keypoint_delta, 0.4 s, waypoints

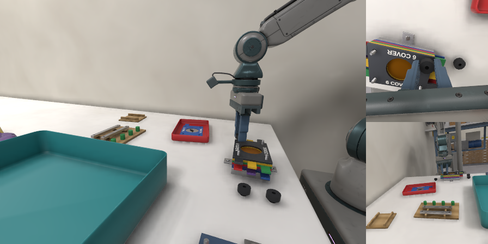R 164 167 459, 2 100 0, 1 0 100, 24. Base. Camera 231, 1 28 96, 100 -2 0

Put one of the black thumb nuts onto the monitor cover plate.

R500500500468500523529499478 B500500500
